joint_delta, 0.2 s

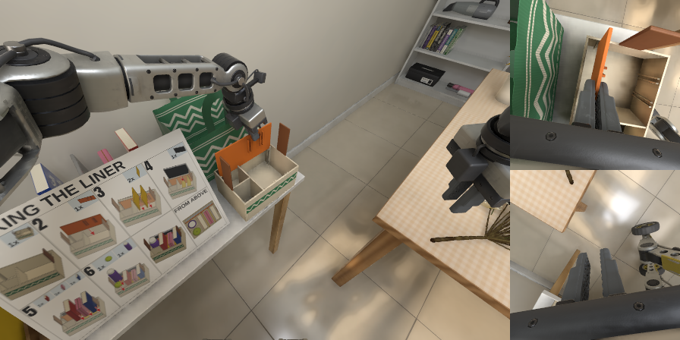R joints 63 81 -58 133 -96 105 142, 307 -340 270, -1 -17 -98, -100 5 0, 15. L joints 88 10 -105 61 -84 58 0, 582 3 178, 20 -24 -95, -76 -65 0, 3. Torso joints 458. Base. Head 0 50. Camera 117 0 577, 64 0 -77, 0 -100 0

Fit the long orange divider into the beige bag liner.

L469490492476489477491497 B500500500
